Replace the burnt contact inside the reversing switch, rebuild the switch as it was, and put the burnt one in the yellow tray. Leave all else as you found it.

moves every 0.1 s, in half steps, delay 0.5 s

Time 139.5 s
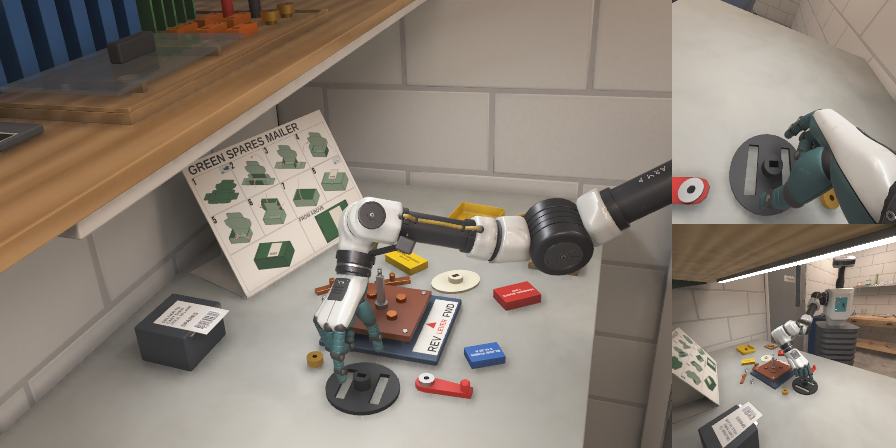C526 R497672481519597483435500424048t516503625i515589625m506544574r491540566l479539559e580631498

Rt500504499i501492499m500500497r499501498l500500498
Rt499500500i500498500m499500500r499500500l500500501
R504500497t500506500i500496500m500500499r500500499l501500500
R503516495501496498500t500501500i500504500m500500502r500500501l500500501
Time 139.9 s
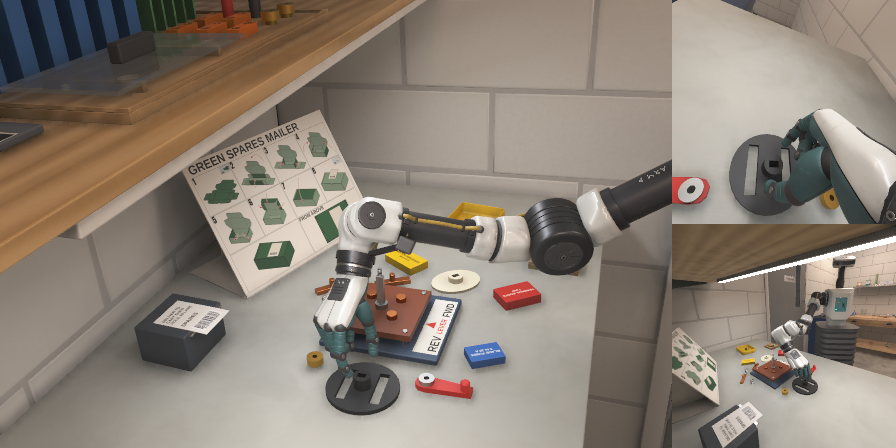C526 R497672481519597483435500424029t515516625i515577625m506544574r491540566l479539559e580631498

R504532493501494498500i500503500
R503532495t500498500m500500501
R504526497
R503512499
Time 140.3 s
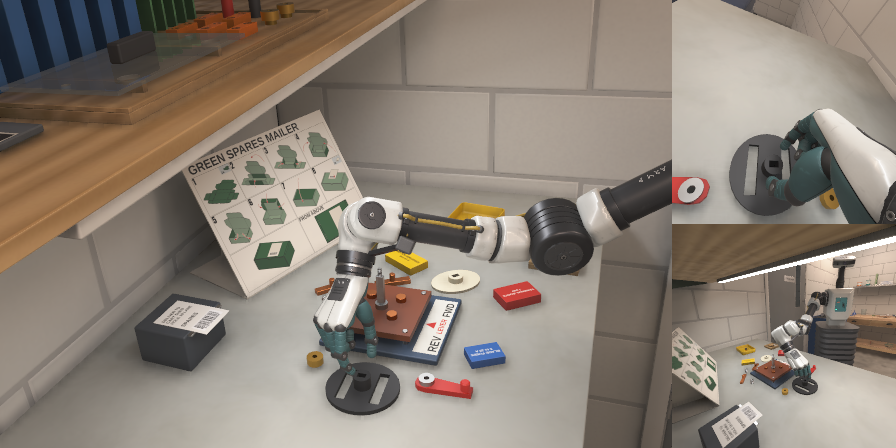C526 R497672481519597483435500424025t515518624i515572625m506544573r490540565l479539559e580631498

hold
hold
hold
hold
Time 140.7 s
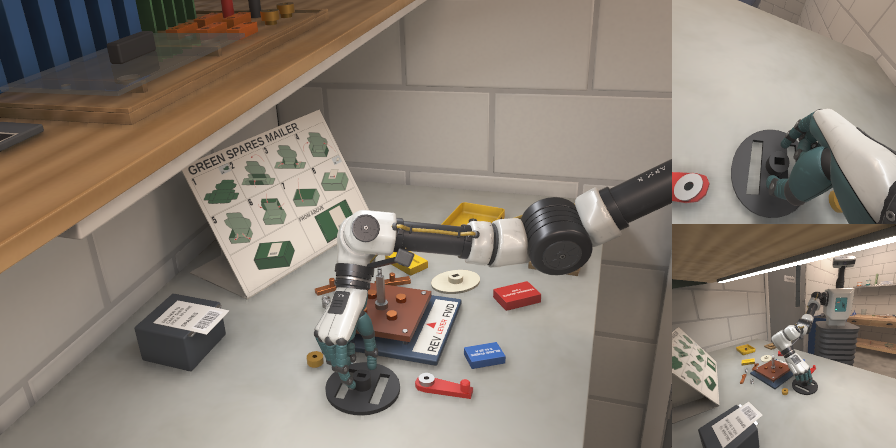C526 R497680480521596484437500422026t515518624i516575625m506544574r490540566l478539559e578629496

hold
R505496498
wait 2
Rt500501500
Rt500505500i500496500
hold
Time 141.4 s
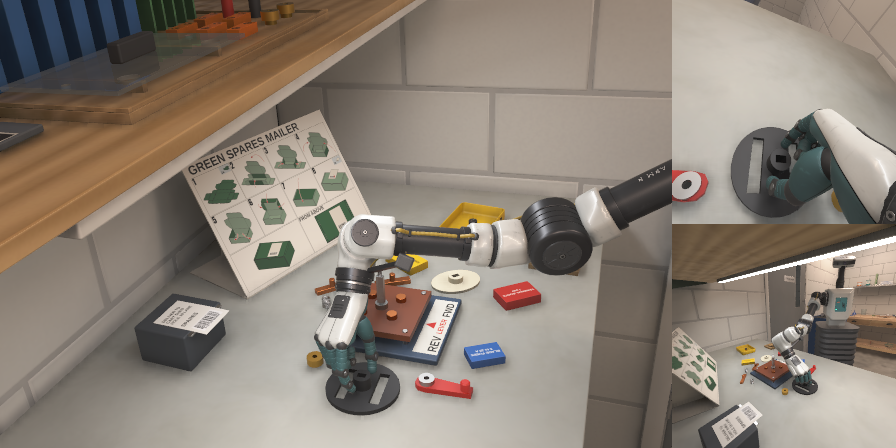C526 R497680480521597484437500422026t515518624i516575625m506544574r490540566l478539559e579629496

Rt500505500i500496500
Rt500504500i500496500
Rt500503500i500496500
Rt499503500i499496500
Rt499504500i499496500
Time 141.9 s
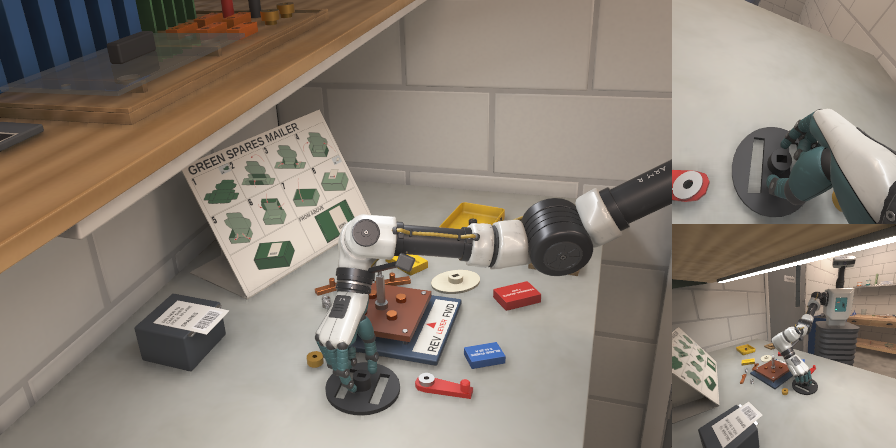C526 R497680480521597484437500422020t515522624i516572625m506543574r490540566l478539559e579630496

Rt500504500i500501500
Rt501505499i501494499
Rt501513496i502485496m500500497r500500497l501500498
Rt502520494i503477493
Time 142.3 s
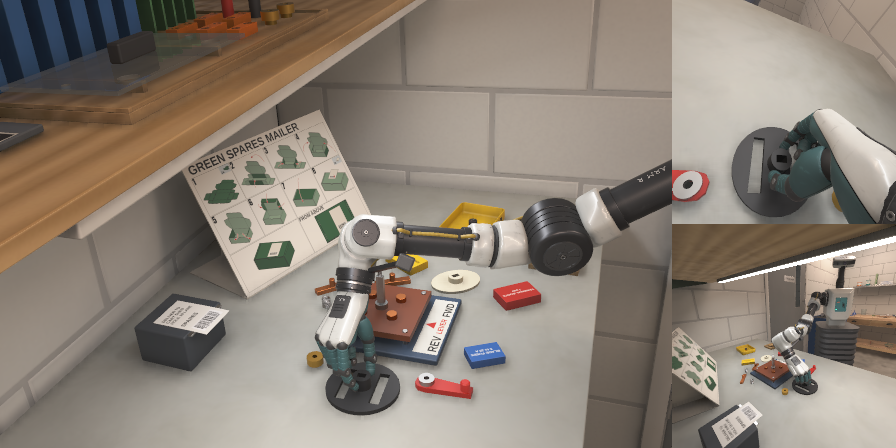C526 R497680480521597484437500422015t515526624i515568626m506543574r490540566l478539559e579630496

Rt502521493i503478492m500500497r500500497l501501497
R504492497t502522493i503477492m500500497r500500497
R504484497m500500497r500500497l501500498
R504468500i504478493m500500497r500500497l500500498
R505450503m500500497r500500497l500500498
R506428514
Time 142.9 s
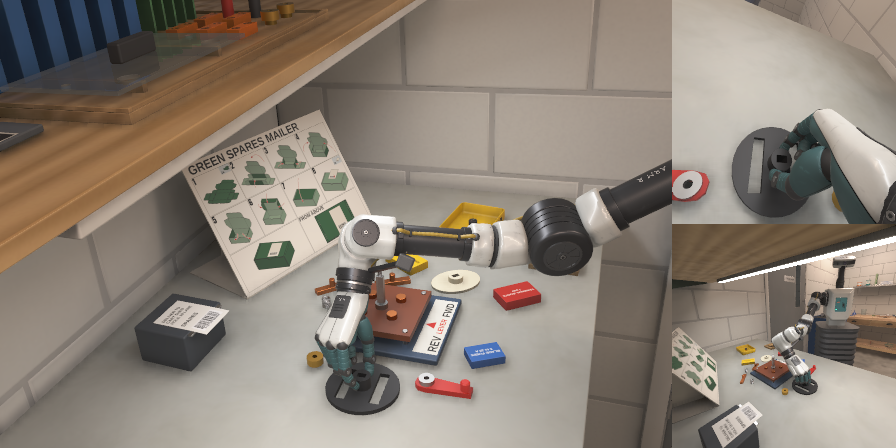C526 R497680480521597484437500422012t515528624i515566625m506544571r490540563l479539557e579630496

R510406532m500500497r500501497l500501498
R517398558497502501500
R524402580497504501500
R530418599m500501498r500501499l500501499
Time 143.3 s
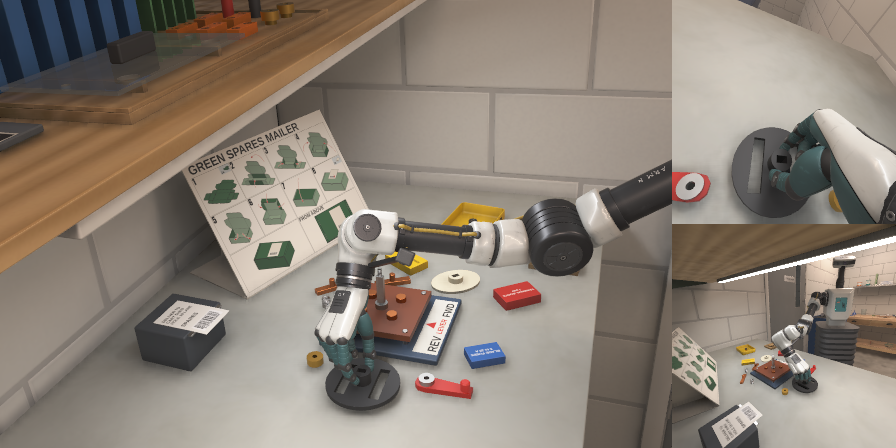C526 R497673480521597484437500422012t515528624i516566625m506544567r490540559l479540554e579630497

R534432610497502501500
R534450610497502501500
R530466603497504501500r499501499l500500499
R528482586
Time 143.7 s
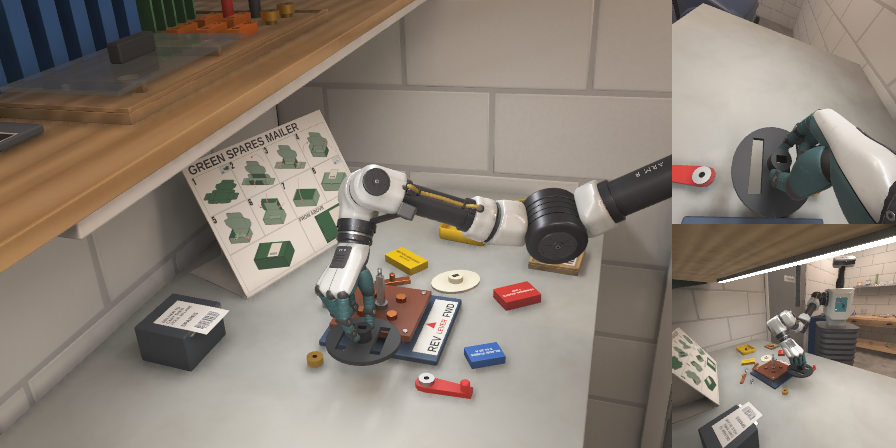C526 R501654494519597483436499423012t515528624i516566625m506544564r490541557l478541552e580628507

R524492571497502501500
R517504549
R511514531
R508514511
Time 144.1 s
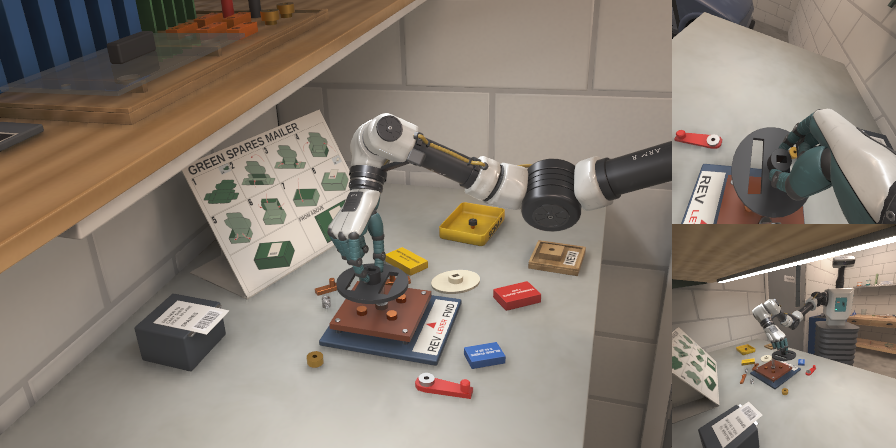C526 R506646514518596481435498424013t515528624i516566625m506545563r490542556l478542551e585621523

R505504503
hold
Rt504523493r500501500
hold
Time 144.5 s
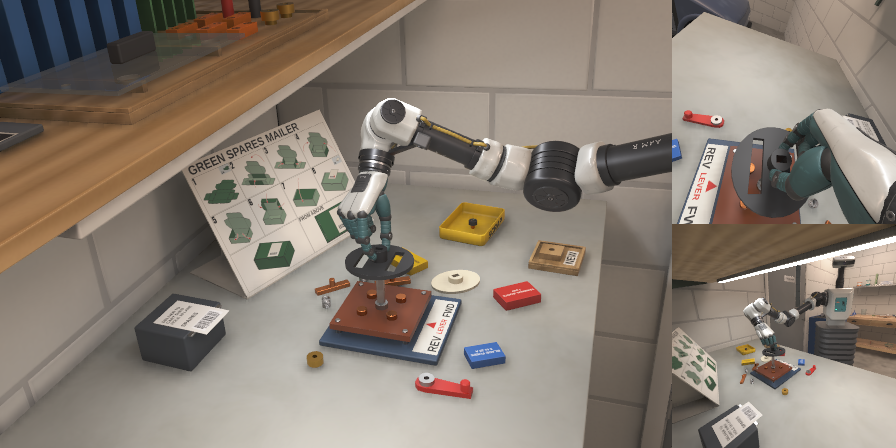C526 R509648526518596479434496425013t515528624i516566625m506545563r489542556l478542551e587618529

R501496498501502498500
R501496498501506498500
R501498498
R504500497
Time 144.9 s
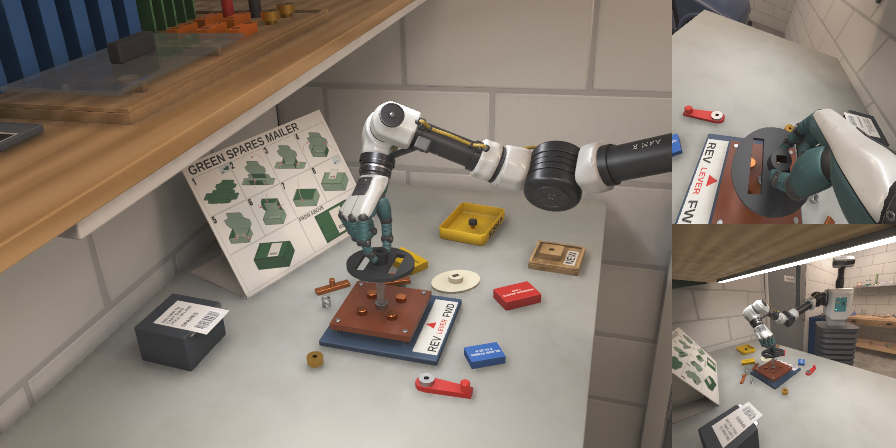C526 R509648526518596480434496425013t516528624i516566625m506545563r490543556l478542551e588619530

R502506496
R504516497
R504522497
R504524497
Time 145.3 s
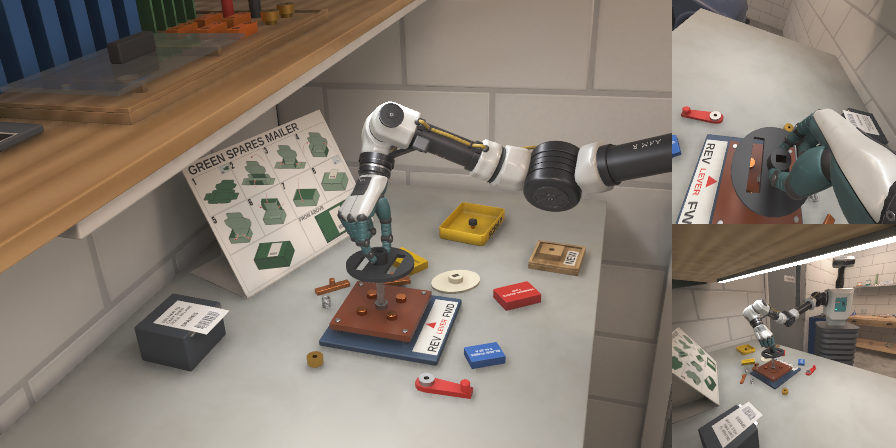C526 R508648526519596480432497427013t516528624i516566626m506545563r490543556l478542551e588619530

R504516497
hold
hold
hold
